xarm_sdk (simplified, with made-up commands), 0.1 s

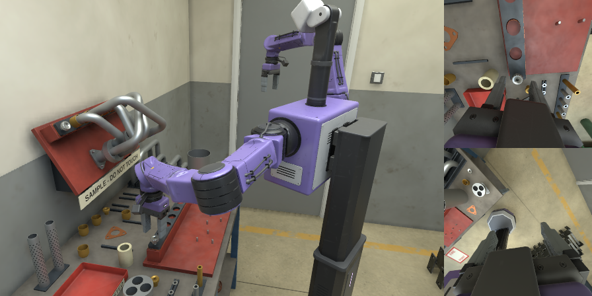R 468 -379 1267, 0 0 -100, 0 -100 0, 94. L 327 472 928, 0 0 -100, -97 -26 0, 50. Base. Camera -348 932 1523, 61 -71 -36, -75 -66 2
right.set_servo_cartesian([468.1, -378.7, 1267.0, 180.0, 0.0, 0.0])
right.set_gripper_position(850)
left.set_servo_cartesian([327.4, 472.1, 928.2, -179.8, 0.1, -74.8])
left.set_gripper_position(455)
base.move(0.0, 0.0, 0.0)

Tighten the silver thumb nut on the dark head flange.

left.set_servo_cartesian([327.5, 472.2, 921.0, -179.8, 0.1, -74.3])
base.move(0.1, 0.0, 0.0)
